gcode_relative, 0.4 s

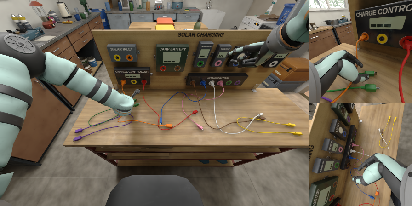R 494 -274 333, 71 54 -45, 0 -64 -77, 11, tips 13 23 105, 13 56 105, 5 36 62. L 563 144 41, 51 -34 -79, -55 -83 0, 13, tips 13 -21 104, 13 -57 105, 5 -36 62. Base. Head 0 42. Camera 141 -1 505, 65 0 -76, 0 -100 0

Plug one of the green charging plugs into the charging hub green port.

T1 G91 G1 X-0.4 Y-0.2 Z0.1
T2 G91 G1 X9.1 Y-6.5 Z-25.0 A0.1 B-0.3 C0.6 S13.3
